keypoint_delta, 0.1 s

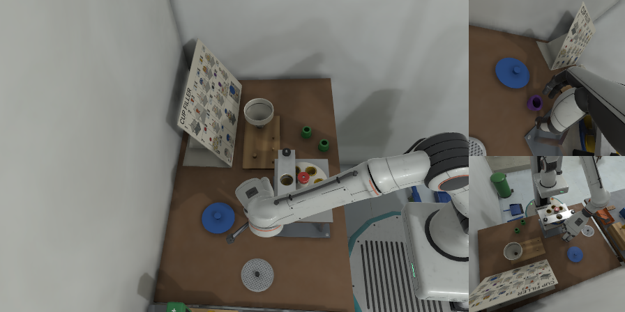R -35 1098 491, 18 98 7, -42 1 91, 66, tips 21 23 177, 34 110 178, 9 110 178, -14 57 94, -30 56 85. Base. Camera 1173, -8 84 54, 100 10 0

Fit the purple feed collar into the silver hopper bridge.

R501500500500501496495501503t500501500i500500500m500499500r500500500l500500500 B500500500
